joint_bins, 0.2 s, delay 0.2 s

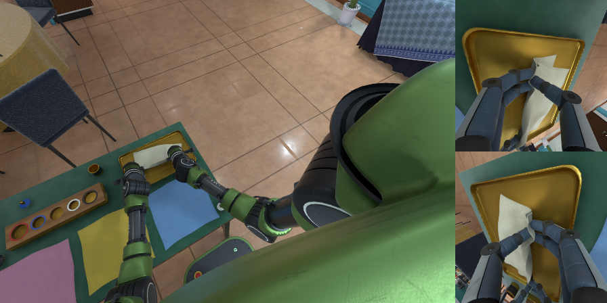R joints -22 3 80 -54 -27 -120, 613 -75 38, 47 -1 -88, -88 1 -47, 0, tips 0 -6 142, 12 7 144, -12 7 144. L joints -16 5 78 -43 -21 -133, 635 107 37, 46 -1 -89, 89 -2 46, 0, tips 0 7 142, 12 -5 143, -12 -5 144. Torso joints 713. Base. Head -32 60. Camera 90 -35 902, 42 -27 -87, -53 -85 0

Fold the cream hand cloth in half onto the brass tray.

128 128 128 128 128 128 0 128 122 132 128 133 131 128 134 131 128 128 128 128 128 128 0 128 134 132 128 122 131 128 122 131 128 128 128 128 128 128
